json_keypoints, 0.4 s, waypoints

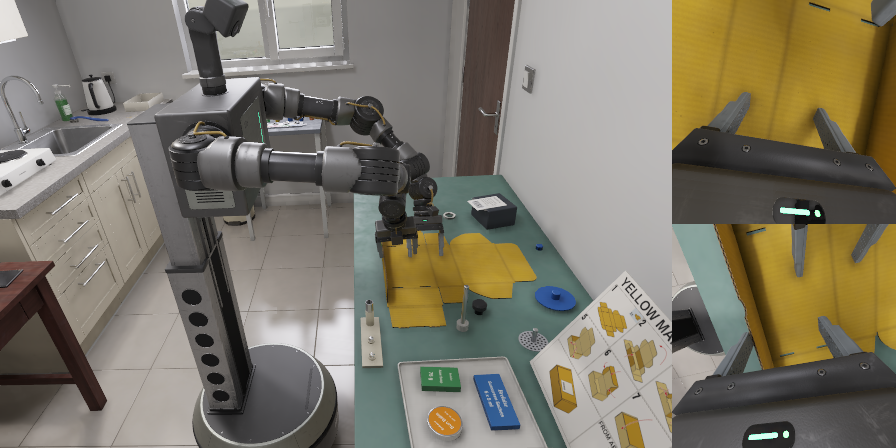R 514 -20 88, 9 26 -96, 100 1 10, 91. L 611 69 18, 1 -51 -86, -100 -2 0, 89. Base. Camera 430 -1123 829, -7 86 -50, 100 5 -7
{"right": {"points": [503.7, -51.3, 203.1, 459.5, -21.0, 82.3, 569.5, -19.8, 92.9]}, "left": {"points": [609.7, 130.0, 121.3, 556.5, 68.0, 17.9, 665.5, 69.9, 18.2]}, "base": [0.0, 0.0, 0.000]}

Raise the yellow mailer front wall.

{"right": {"points": [561.0, -67.5, 173.6, 514.9, -23.4, 58.1, 624.5, -22.2, 67.1]}, "left": {"points": [604.4, 129.2, 105.8, 550.1, 68.1, 2.1, 660.1, 69.9, 1.8]}, "base": [-0.1, 0.0, 0.000]}
